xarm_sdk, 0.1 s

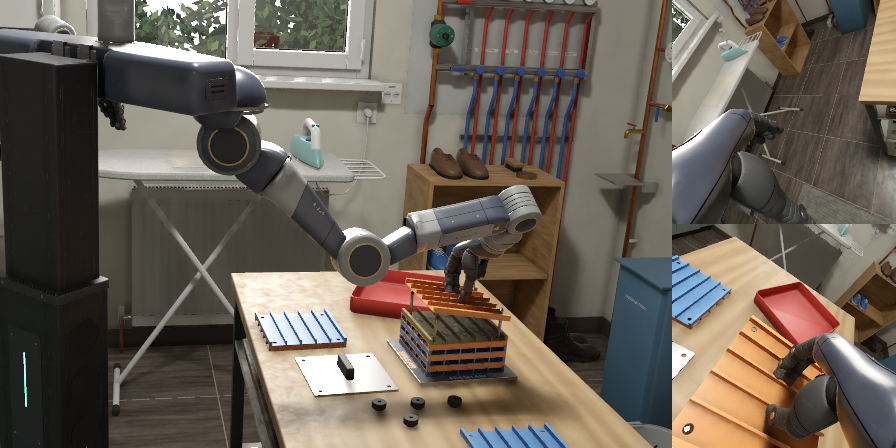R 467 -480 146, -12 11 -99, 67 74 0, 29, tips 15 24 124, 24 67 125, 7 68 125, -10 41 57, -21 40 52. L 336 357 364, 0 0 -100, -100 0 0, 96, tips 15 12 123, 21 -106 124, 4 -106 125, -13 -107 122, -28 -104 102. Base. Camera -1060 -1127 746, 82 50 -28, 54 -84 6
right.set_servo_cartesian([467.0, -479.6, 145.6, 179.9, -9.3, 137.9])
right.set_gripper_position(256)
right.move_thumb(15.1, 23.5, 124.3)
right.move_index(24.2, 67.2, 125.4)
right.move_middle(6.6, 67.6, 124.8)
right.move_ring(-9.7, 41.0, 57.4)
right.move_little(-21.3, 40.3, 51.6)
left.set_servo_cartesian([335.8, 357.2, 363.7, 179.9, -0.1, -90.0])
left.set_gripper_position(850)
left.move_thumb(15.0, 12.0, 123.1)
left.move_index(21.1, -105.7, 124.2)
left.move_middle(4.0, -106.2, 125.3)
left.move_ring(-12.5, -106.9, 121.5)
left.move_little(-28.1, -104.4, 102.2)
base.move(0.0, 0.0, 0.0)

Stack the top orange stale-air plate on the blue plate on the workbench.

right.set_servo_cartesian([465.9, -479.2, 151.8, 180.2, -5.9, 137.8])
right.set_gripper_position(123)
right.move_thumb(16.1, 42.3, 119.5)
right.move_index(22.8, 56.7, 122.7)
right.move_middle(5.5, 60.4, 122.3)
right.move_ring(-9.8, 41.2, 57.2)
right.move_little(-21.0, 40.4, 51.4)
left.set_servo_cartesian([335.8, 357.0, 363.6, 179.9, -0.2, -90.0])
base.move(-0.1, -0.3, 0.0)
